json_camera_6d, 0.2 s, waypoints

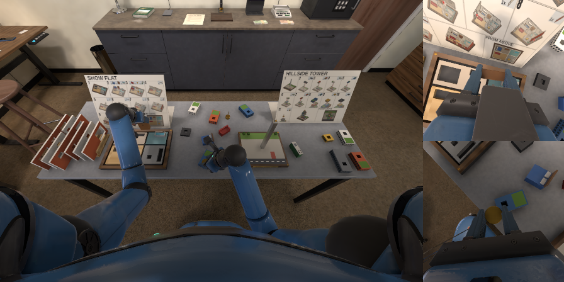R -24 96 696, -45 21 87, 56 -68 46, 36. L -369 -107 809, -5 1 100, 100 -8 5, 49. Base. Head 0 56. Camera 741, 0 -56 -83
{"right": {"position": [-0.024, 0.096, 0.696], "rotation": [-0.690, -0.699, -0.189, 0.565, -0.683, 0.463], "gripper": 0.036}, "left": {"position": [-0.369, -0.107, 0.809], "rotation": [-0.077, -0.997, 0.002, 0.996, -0.077, 0.047], "gripper": 0.049}, "base": [0.000, 0.000, 0.000], "head": [-0.001, 0.977]}

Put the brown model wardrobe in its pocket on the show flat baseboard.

{"right": {"position": [-0.024, 0.096, 0.696], "rotation": [-0.690, -0.699, -0.189, 0.565, -0.683, 0.463], "gripper": 0.026}, "left": {"position": [-0.404, -0.091, 0.812], "rotation": [-0.024, -1.000, 0.005, 1.000, -0.024, 0.010], "gripper": 0.039}, "base": [0.000, 0.000, 0.000], "head": [0.000, 0.977]}
